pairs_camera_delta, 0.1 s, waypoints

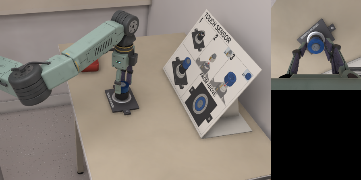R -48 -21 1340, -6 79 61, 37 -55 75, 57. Base. Camera 874, 6 -79 -61

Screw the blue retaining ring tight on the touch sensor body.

position x=+0 y=+0 z=+1 rotation rx=+2.7 ry=-35.4 rz=-27.1 | base forward=+0 left=+0 turn_left=+0.0
